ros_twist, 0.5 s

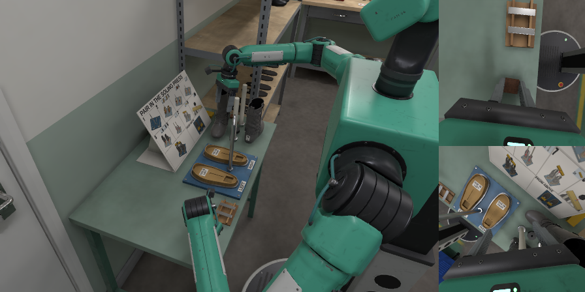R 565 -398 229, 5 19 -98, 76 -64 -8, 91. L 417 110 35, -3 -29 -96, -99 11 0, 31. Base. Camera 198 667 906, 26 -73 -63, -93 -36 4

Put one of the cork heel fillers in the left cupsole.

right_twist: {linear: {x: 0.059, y: -0.138, z: 0.076}, angular: {x: 0.15, y: -0.06, z: 0.73}}
right_gripper: {position: 0.091}
left_twist: {linear: {x: 0.000, y: 0.000, z: 0.042}, angular: {x: 0.00, y: 0.00, z: 0.00}}
left_gripper: {position: 0.000}
cmd_vel: {linear: {x: 0.000, y: 0.000}, angular: {z: 0.000}}
